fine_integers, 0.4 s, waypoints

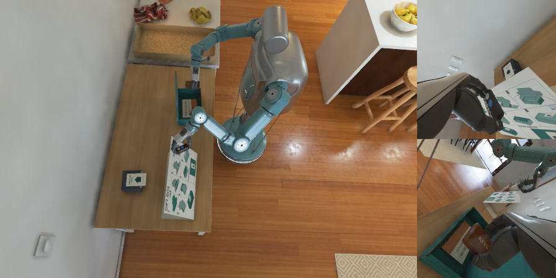R 462 -78 195, 20 0 -98, 6 100 1, 49, tips 15 14 124, 21 78 125, 4 78 125. L 542 421 313, -5 36 -93, -90 -42 -11, 64, tips 15 -6 124, 21 -86 125, 5 -86 126. Base. Camera 513 914 1544, -8 -40 -91, -100 7 6
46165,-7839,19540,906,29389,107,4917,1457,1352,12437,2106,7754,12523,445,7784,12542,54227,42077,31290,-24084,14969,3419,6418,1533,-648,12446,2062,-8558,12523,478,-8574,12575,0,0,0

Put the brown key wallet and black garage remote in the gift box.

48457,-3791,12140,180,29303,141,3466,1637,3832,11973,2063,6071,12223,448,6778,12326,48603,33453,24290,-22088,17635,3820,4936,1592,-3243,12148,2029,-6998,12422,412,-7410,12347,27,-47,-5
